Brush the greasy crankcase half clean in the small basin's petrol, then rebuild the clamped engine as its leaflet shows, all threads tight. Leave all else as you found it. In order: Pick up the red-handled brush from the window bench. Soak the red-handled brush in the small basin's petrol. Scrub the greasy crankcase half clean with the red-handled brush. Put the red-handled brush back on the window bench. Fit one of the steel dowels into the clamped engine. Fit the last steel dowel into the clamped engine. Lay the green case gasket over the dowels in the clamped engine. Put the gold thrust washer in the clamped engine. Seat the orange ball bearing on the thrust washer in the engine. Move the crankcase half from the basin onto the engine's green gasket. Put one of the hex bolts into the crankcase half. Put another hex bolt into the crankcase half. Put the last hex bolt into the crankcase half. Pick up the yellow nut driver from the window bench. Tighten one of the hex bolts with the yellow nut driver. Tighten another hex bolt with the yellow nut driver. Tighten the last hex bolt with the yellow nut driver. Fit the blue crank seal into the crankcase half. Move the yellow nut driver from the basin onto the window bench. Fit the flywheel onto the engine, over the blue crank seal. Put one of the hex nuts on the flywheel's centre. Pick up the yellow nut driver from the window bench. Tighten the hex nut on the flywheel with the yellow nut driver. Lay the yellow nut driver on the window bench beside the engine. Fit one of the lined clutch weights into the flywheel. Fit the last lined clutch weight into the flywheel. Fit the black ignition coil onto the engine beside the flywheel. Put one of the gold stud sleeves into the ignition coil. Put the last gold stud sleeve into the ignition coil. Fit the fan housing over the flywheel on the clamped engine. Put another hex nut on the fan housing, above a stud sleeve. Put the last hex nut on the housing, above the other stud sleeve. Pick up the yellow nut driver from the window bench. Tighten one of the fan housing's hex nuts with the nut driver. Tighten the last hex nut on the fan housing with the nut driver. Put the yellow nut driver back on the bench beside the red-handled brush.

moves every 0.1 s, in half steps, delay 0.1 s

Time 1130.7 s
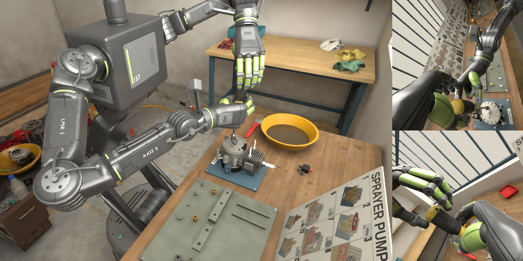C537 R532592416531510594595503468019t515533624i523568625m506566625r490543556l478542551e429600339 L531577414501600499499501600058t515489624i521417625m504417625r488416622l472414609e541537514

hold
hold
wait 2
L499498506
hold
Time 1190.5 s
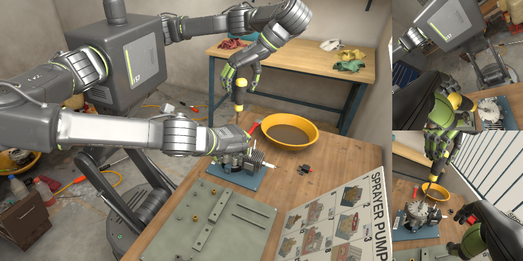C537 R520607372518594530583469546046t515516624i523577625m506577625r490540566l478539559e421551333 L532583415500600498599500484048t516485624i521422626m504422626r487424621l472422610e539553477

L500498504500496500500
L500498504500488500500
L498498504500464500500e513498531
L496498504500434500500
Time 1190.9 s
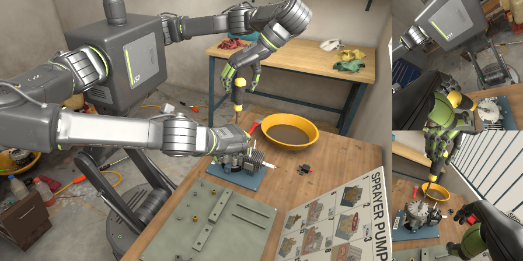C537 R520607372518594530583469546046t515516624i523577625m506577625r490540566l478539559e421551333 L532583415500600499599500488046t515484624i521423626m504423626r487422621l472420609e539553478

L498498504500414500500
L498500504500402500500e519492590
L496498504500398500500
L496498502500398500500
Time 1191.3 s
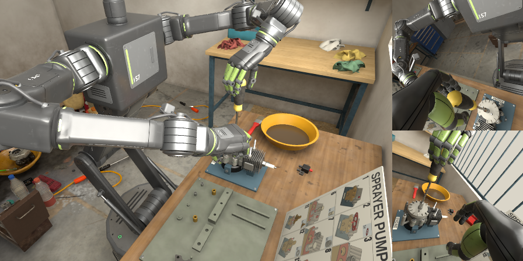C537 R521607372518594530583469546046t515516624i523577625m506577625r490540566l478539559e421551333 L532583415501600500588499547046t515484624i521423626m504423626r487422621l472420609e544552495

L496498502498398500500e492458576
L496498502498400500500
L498496502498406500500e474426542
L498498500498410500500
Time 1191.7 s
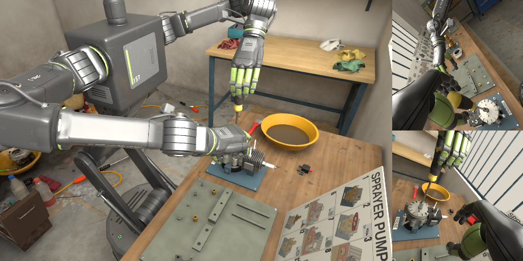C537 R520607372518594530583469546046t515516624i523577625m506577625r490540566l478539559e421552333 L531583415501600501530499595046t515484624i521423626m504423626r487422621l472420609e543543512

L498498502498414500500
L498500502500414500500e459426484
L500498502500412500500
L500498502500408500500
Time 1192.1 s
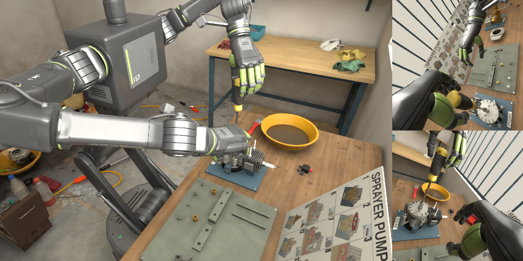C537 R521607372518594530583469546046t515516624i523577625m506577625r490540566l478539559e421552333 L531583414501600500465500594046t515484624i521423626m504423626r487422621l472420609e535526513

L500496502500402500500e447436428
L500496500500396498500
L500498500500398498500
L500498502500412498500e454478419
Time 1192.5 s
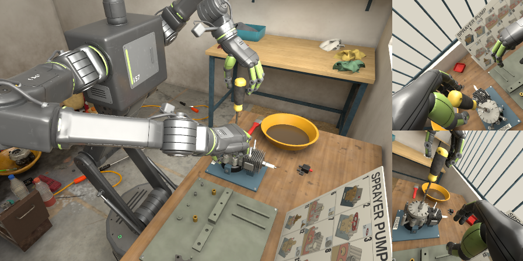C537 R520607372518594530583469546046t515516624i523577625m506577625r490540566l478539559e421551333 L531583414501600500411500546046t515484624i521423626m504423626r487422621l472420609e524512498

L500498504500432500500
L500498504500460500500
hold
hold
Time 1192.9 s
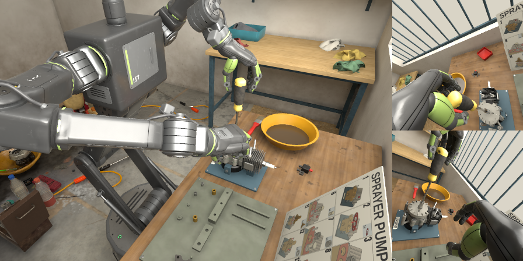C537 R520607372518594530583469546046t515516624i523577625m506577625r490540566l478539559e421551333 L531583414501600500400501496046t515484624i521423626m504423626r487422621l472420609e516509486

L498498504
hold
hold
L498498502
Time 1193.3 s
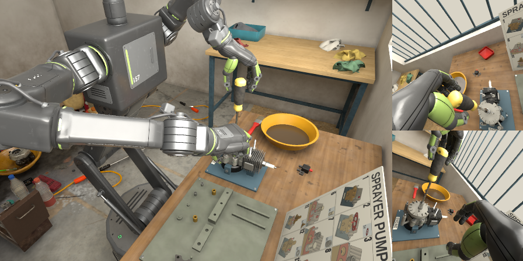C537 R521607372518594530583469546046t515516624i523577625m506577625r490540566l478539559e421551333 L531583414501600500400501495046t515484624i521423626m504423626r487422621l472420609e516509485

L498498502
hold
hold
Lt500495500i500506499m500505499r500505500l500505500
hold
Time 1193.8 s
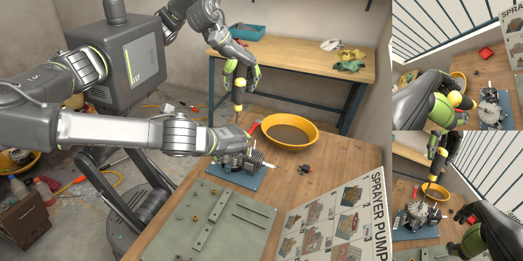C537 R520607372518594530583469546046t515516624i523577625m506577625r490540566l478539559e421551333 L531583414501600500400501496046t515484624i521423626m504423626r487422621l472420609e516509485

Lt500495500i500505500m500505500r500505500l500505500
Lt500496500i500504500m500504500r500505500l500505500
Lt500497500i500504500m500504500r500505500l500505500
Lt500497500i500505500m500505500r500505500l500505500
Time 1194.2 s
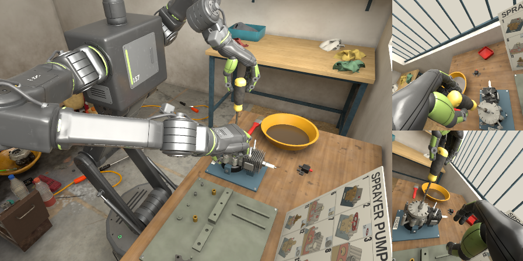C537 R520607372518594530583469546046t515516624i523577625m506577625r490540566l478539559e421551333 L531583414501600500400501496033t515478624i521430625m504430625r487429621l472428609e516509485

Lt500496500m500504500r500505500l500505500
Lt500496500i500504500m500505500r500505500l500505500
Lt500501500i500499500m500505500r500505500l500505500
Lm500505500r500505500l500505500
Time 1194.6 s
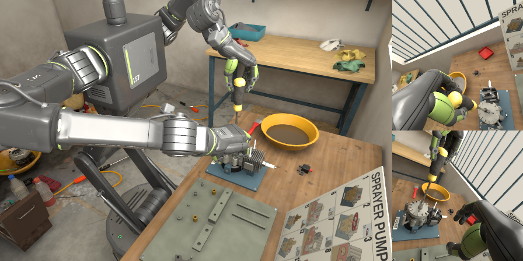C537 R520607372518594530583469546046t515516624i523577625m506577625r490540566l478539559e421551333 L531583414501600500400501496026t515476625i521433626m504435625r487436621l472434609e516509485

Lt500492498i500504499m500500499
Lt502474493i500513497m500503498
L498498504t504461484i500520493m500508496
Lt505459481i499524491m500512495
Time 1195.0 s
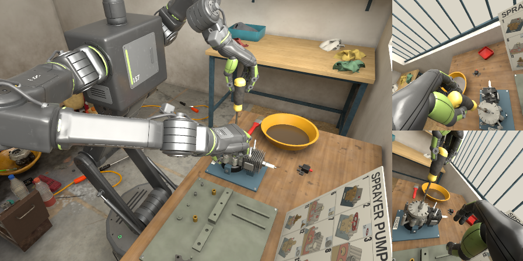C537 R521607372518594530583469546046t515516624i523577625m506577625r490540566l478539559e421551333 L531583414501600500400501496023t515472624i521433626m504435625r487440621l472438609e516509485

L498498504500502500500t505461482i499525491m501514495r500501500
L498498502500520500500i499526490l501501500
L498498504500542500500m501514494
L499498506500562500500e529508555
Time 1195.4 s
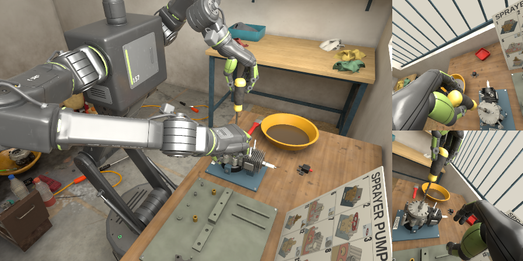C537 R520607372518594530583469546046t515516624i523577625m506577625r490540566l478539559e421551333 L531583413501600500400501506022t515471624i524434626m505435626r487441621l472439609e517509487

L499498506500578502500
L497498506500586502500
L498498504498588500500e547542571
L498498504498586500500
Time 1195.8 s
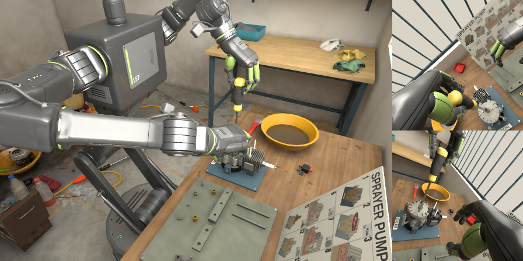C537 R521607372518594530583469546046t515516624i523577625m506577625r490540566l478539559e421551333 L531583414501600500421501562022t514472624i524434626m505435625r487441621l473439609e526514501

L498498504500584500500
L498498504500574500500t507461481
L500498504498558500500e526544525
L500498504498534500500
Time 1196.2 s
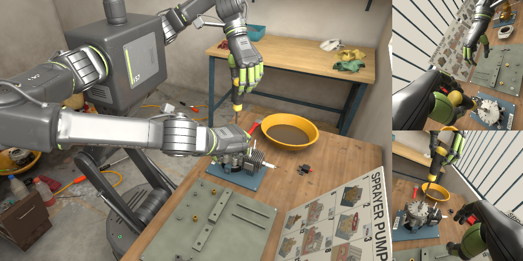C537 R521607372518594530583469546046t515516624i523577625m506577625r490540566l478539559e421551333 L531583414502600499469501595022t515471624i524434626m505435625r487441621l473439609e535525513

hold
hold
L498498502502524500500
L498498502502548500500t508461482i496526490
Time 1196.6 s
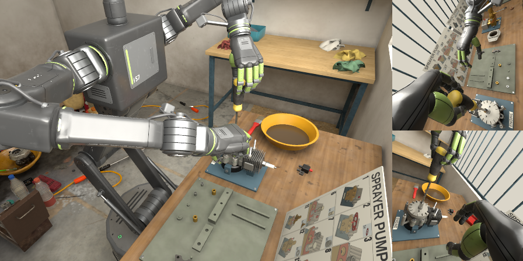C537 R520607372518594530583469546046t515516624i523577625m506577625r490540566l478539559e421551333 L531583414502600499481501598022t515471624i524434626m505435625r487441621l473439609e536528515

L500498504500556500500
L500498504498554500500
L498498504500534500500
L498498504500512500500t500462482i498528489m500511495
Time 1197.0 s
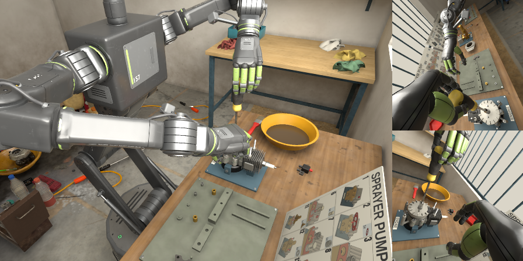C537 R521607372518594530583469546046t515516624i523577625m506577625r490540566l478539559e421551333 L531583414502600499519501598021t522471624i521432626m505438625r487441621l473439609e541539514

hold
hold
R510494519516500516500t500499500i500502500m500501500 L500498502500490502500t498471489i504522493m501508497
R520490538537498530500 L500498502502482502500t499490497i502507498m501503499e492480499
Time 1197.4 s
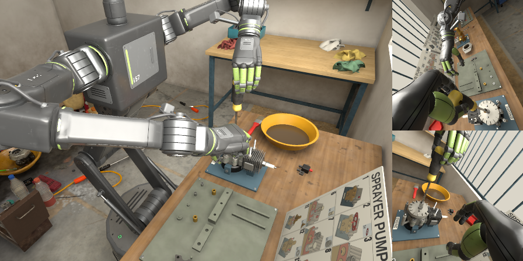C537 R520607372517593532584470545046t515516624i523577625m506577625r490540566l478539559e421551333 L530583414502600499521501598020t522471624i515433625m503438625r487441621l473439609e542540514

R525490547546498537500 L500498502502486500500t500501500i501499500m501499500r500499500l500499500
R525490549550498539500 L498498502500494500500t500503500i499497500m500497500r500496500l500496500
R525490551552498538500 L498498502500488500500t500504500i499495500m500495500r500494500l500494500
R525490553552500538500 L498498504500480500500t496513500i501487500m500487500r500485500l499483500
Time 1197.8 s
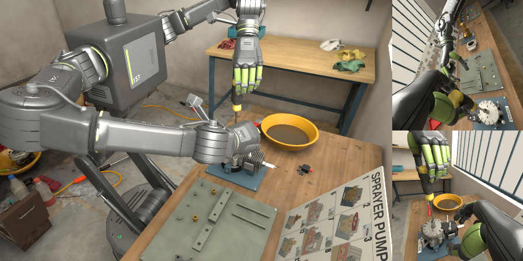C537 R525604384490577563590480538048t515516624i523578625m506578625r490540566l478539559e435554334 L531583414501600500511500599026t522474624i516430626m503435625r487438621l473437609e540537514

R523492553552500538500 L498498504500478500500t495511500i501493499m501488500r500486500l500485500
R521494554553498536500 L498496502500480500500t495507500i503497499r500490500
R521494554555498534500 L498498502t497501500i503502500r500496500
R523494555555500534500 Lt498499500l500499500
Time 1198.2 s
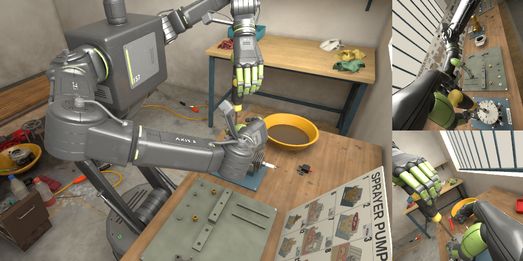C537 R530601396472540587594492534048t515516624i523579625m506578625r490540566l478539559e448562338 L530583414501600500496500600047t517485624i518422625m504423625r487423622l473421609e539533514

R519496550549500531500 Li502501500r500499500
R514496544542500524500
R507496527525500515500 Lt499500500i501500500
hold
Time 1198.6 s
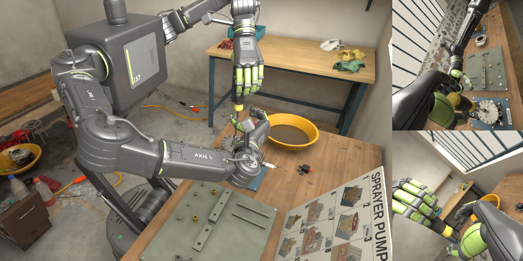C537 R534599406467501594594500533048t515516624i523579625m506578625r490540566l478539559e457573342 L531583414500600500496500600046t516484624i521423625m504422625r487422621l473420609e539533514

hold
hold
hold
hold
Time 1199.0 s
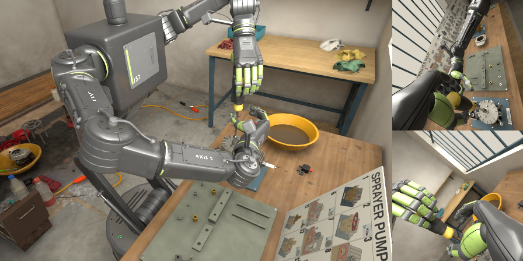C537 R534599406467500594594501533048t515516624i523579625m506578625r490540566l478539559e457574342 L530583414501600500496500600046t515484624i521423625m504422625r487422621l473420609e539533514

hold
hold
hold
hold
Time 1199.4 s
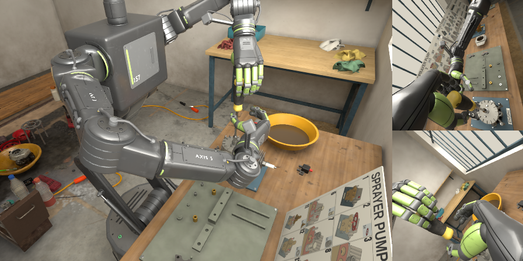C537 R534599406467500594594501533048t515516624i523579625m506578625r490540566l478539559e457574342 L531583414501600500496500600046t515484624i521423625m504422625r487422621l473420609e539533514

hold
hold
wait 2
R492496519502500498500
R488494537
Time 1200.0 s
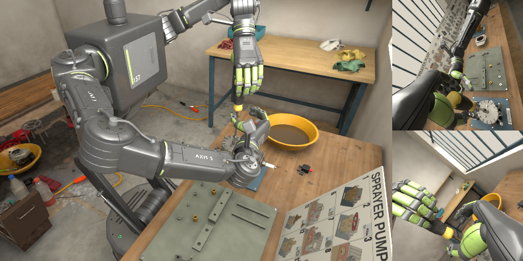C537 R534599406467500594594501533048t515516624i523579625m506578625r490540566l478539559e457574342 L531583414501600500496500600046t515484624i521423625m504422625r487422621l473420609e539533514

R486494543502500498500 L498498504
R486494537
R492496521500502498500
L498498502500498500500
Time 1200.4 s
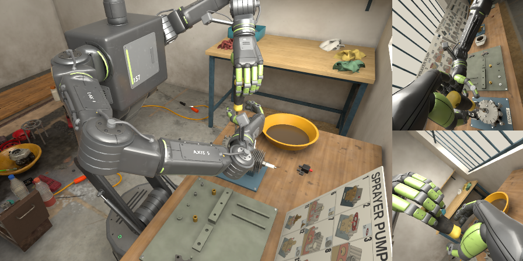C537 R532598413467499594594499533048t515516624i523579625m506578625r490540566l478539559e456575342 L530583414501600500496500600046t515484624i521423625m504422625r487422621l473420609e539533515

R498498502500500500500
L498498500
hold
R498498498
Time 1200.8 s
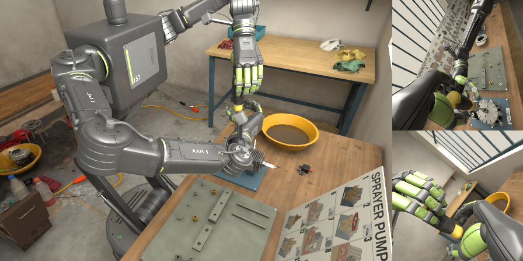C537 R531598415467499594594498533048t515516624i523579625m506578625r490540566l478539559e456575342 L530583414500600500495500600046t515484624i521423625m504422625r487422621l473420609e538533515

R501498494
R501498494
hold
hold
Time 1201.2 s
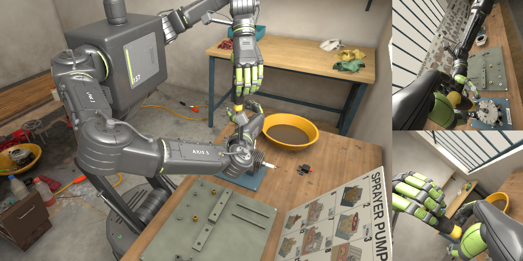C537 R532598413467499594594499533048t515516624i523579625m506578625r490540566l478539559e456575342 L530583414500600500495500600046t515484624i521423625m504422625r487422621l473420609e538533514

hold
Rt500505500i500495500m500495500 Lt500495500i500505500m500504500r500505500l500505500
hold
Rt500505500i500496500m500495500 Li500505500m500504500r500505500l500504500
Rt500504500i500496500m500495500 Lt500496500i500505500m500504500r500505500l500505500
Rt500504500i500496500m500495500 Li500505500m500504500r500505500
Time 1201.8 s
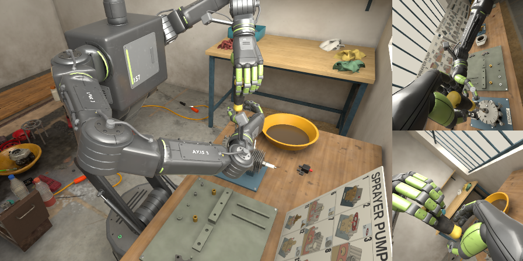C537 R532598413467499594594498533039t515520624i523574625m506573625r490540566l478539559e456575342 L530583414500600500495500600037t515479624i521428625m504426625r487427622l473425609e538533514

Ri500496500m500495500 Lt500497500i500505500m500504500r500505500l500505500
Rt500504500i500496500m500495500 Lt500496500i500505500m500504500r500505500l500505500
Rt500504500i500496500m500495500 Lt500496500i500505500m500504500r500505500l500505500
Rt500504500i500496500m500498500 Lt500501500i501500500m500504500r500505500l500505500
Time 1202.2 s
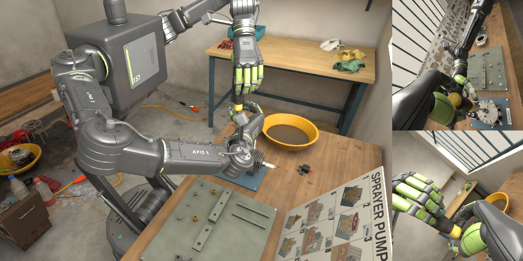C537 R532598413467499594594498533029t515524624i523569625m506567625r490540566l478539559e456575342 L530583414500600500495500600028t515476624i521434625m504432625r487434622l472431609e538533514

Rt500504500i500496500m500500499 Lm500504501r500505500l500505500
Rt500504500i500496500 Lm500504500r500505500l500505500
Rt500501500i500499500m500498500 Lt500492499i499505499m500501499r500501500l500502500
Rt501515495i499493497m500491497r500500499l501500499 Lt502475493i499513496m500504497
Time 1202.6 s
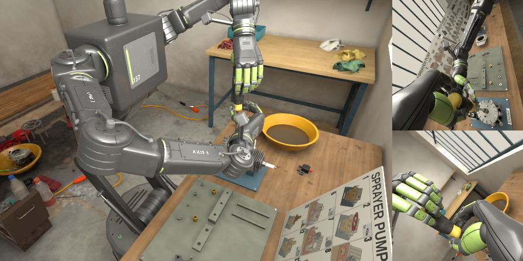C537 R532598414467499594594498533023t515528625i524565626m506567625r490540566l478539559e456575342 L530583414500600500495500600028t515477624i522434625m504436626r487440622l472438609e538533514

Rt503531487i498485494m500484493r500500497l501500497 Lt503467489i499516495m500507497r500499500
Rt505540480i497479492m499479490 Lt502471490i499516495m500508497
Ri497480493m499480491r500500497l501500498 Lt502472490i499518494m501510497r500501500l500501500
Rt505538481r500500497l500500498
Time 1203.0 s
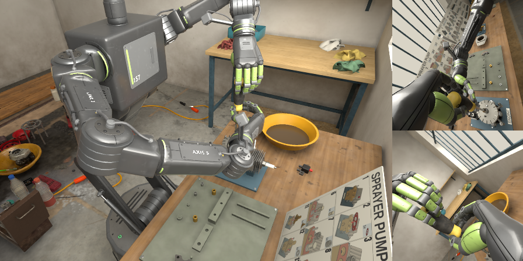C537 R532598413467499594594499533019t515531624i523564625m506565625r490540563l479540557e456575342 L530583414500600500495500600023t516472624i521435625m504435625r487440622l472438609e538533514

Rr500500497l500500498 Lr500501500
R498498502500508500500i498479492r500500497l500500498 L498498502498508500500
R494498501500522500500r500500497l500501498 L498498502498524500500
R492498501500536500500 L498498502500538500500
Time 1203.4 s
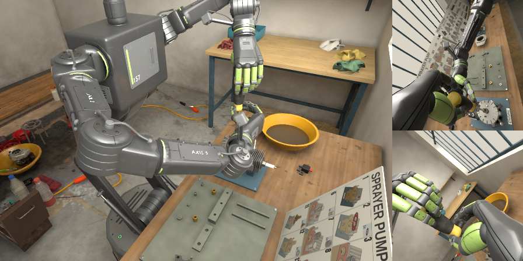C537 R532598413470499595595499530019t515531624i523564625m507565625r490540560l479540554e455575341 L531583414501600499497501600022t516472624i522435625m504435625r487441622l472439609e539534515

R490496501500546500500 L498498502500546500500t503470488i498519493m500511496e516534486
R490496503500546500500i496480492r500501498l500501498 L496498502500546500500t503466485i498521492m500512495
R492496503500542500500 L496498502500542500500t503462483i498523491m501513495
R493498505500534500500 L498498502500536500500t502466485i499521492m501511495
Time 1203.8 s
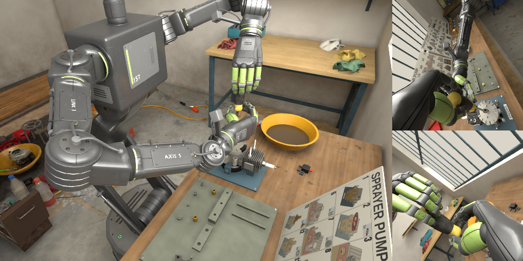C537 R531598413500498600600499500019t516531624i524564625m507564625r490540558l478541552e441579336 L530583415501600500529500596022t516472624i521435625m503435625r487441622l472439609e542541513

R495498506500526500500m498480490r499502499 L498498504500528500500t503463483i500524491m501513495
R497498506500518500500 L498498502500518500500t503461481i500525490
R500500504500510500500 L498498502t502461482
hold
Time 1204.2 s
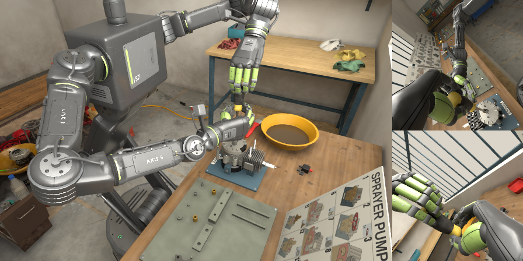C537 R531597413521498598598499479018t515531623i523565625m504565625r490542556l478541551e432589335 L531583415500600500548500587022t517472624i520435625m504436625r487441622l472439609e544545509

Lt502461482
hold
R501500506500508500500 L498498502500506500500
R499500510500518500500 L498498502500518500500
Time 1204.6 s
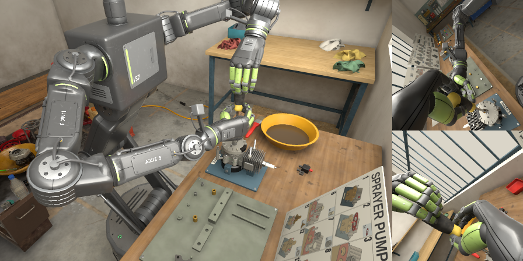C537 R531597413522498597597499478018t515532623i523565625m504565625r490542556l478541551e431590336 L531583415501600500550500587022t516472624i517435625m503436625r487441622l472439609e544545509

R495500512500524500500 L498498502498526500500t501461482
R495502512500530500500 L498498502498530500500e502510476
R497502512500532500500t504535483i497477491m502478489r500501500 L498500502500532500500
R499502510500534500500 L498500500500530500500t498461481i503526490m501511495
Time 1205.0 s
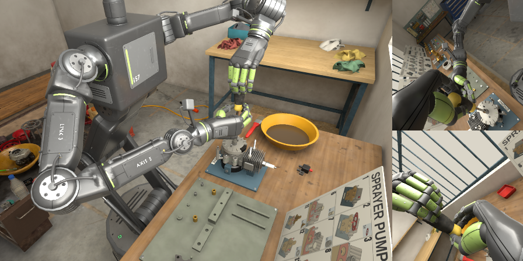C537 R530598413540498592592499460018t515533623i523566626m504566626r490542556l478541551e424606342 L531583415500600500566500575021t519472624i517435625m503437625r487441622l472439609e544547506

R501500510500532500500 L498500500500528500500
R501498510502522500500e491574569 L498500502500522500500t494460481i502525490m501509496
R505498509502512498500e500542542
Re506520521 Lt491461481i500524490
